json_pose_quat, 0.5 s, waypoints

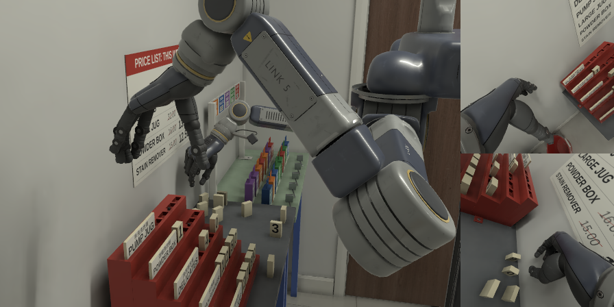R 615 -147 140, 25 3 -97, 38 91 13, 11, tips 15 29 124, 15 66 126, 7 44 74, -10 40 66, -22 39 60. L 373 418 411, 0 0 -100, -100 0 0, 96, tips 15 12 123, 21 -106 124, 4 -106 125, -13 -107 122, -28 -104 102. Base. Camera 44 961 610, 37 -88 -30, -92 -39 0
{"right": {"position": [0.615, -0.147, 0.140], "rotation": [0.121, 0.203, 0.971, 0.042], "gripper": 0.011, "thumb": [0.015, 0.029, 0.124], "index": [0.015, 0.066, 0.126], "middle": [0.007, 0.044, 0.074], "ring": [-0.010, 0.040, 0.066], "little": [-0.022, 0.039, 0.060]}, "left": {"position": [0.373, 0.418, 0.411], "rotation": [0.002, 0.707, -0.707, 0.000], "gripper": 0.096, "thumb": [0.015, 0.012, 0.123], "index": [0.021, -0.106, 0.124], "middle": [0.004, -0.106, 0.125], "ring": [-0.013, -0.107, 0.122], "little": [-0.028, -0.104, 0.102]}, "base": [0.000, 0.000, 0.000]}

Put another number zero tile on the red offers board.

{"right": {"position": [0.620, -0.154, 0.076], "rotation": [0.127, 0.174, 0.975, 0.048], "ring": [-0.010, 0.040, 0.065], "little": [-0.021, 0.039, 0.059]}}
